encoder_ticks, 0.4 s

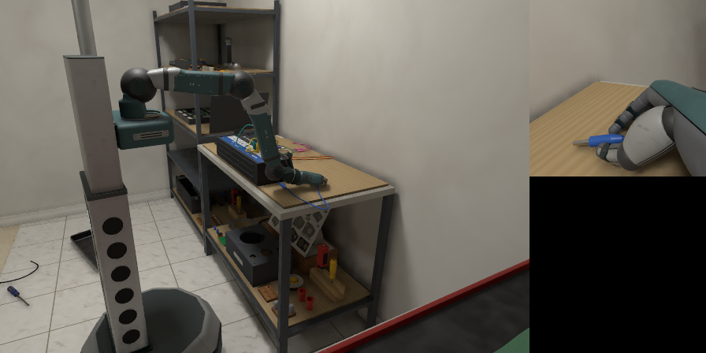R joints 17 85 80 -54 72, 731 -165 801, 82 35 -45, 40 -92 2, 9, tips 18 27 124, 16 58 124, 7 44 66. Torso joints 735. Base. Camera -190 -1230 1339, 48 80 -35, 86 -51 0
2240,3012,2959,1429,2867,9,18,27,124,16,58,124,7,44,66,735,0,0,2048

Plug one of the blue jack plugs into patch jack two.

2234,3006,2970,1427,2868,19,13,24,124,13,73,126,7,43,73,735,0,0,2048
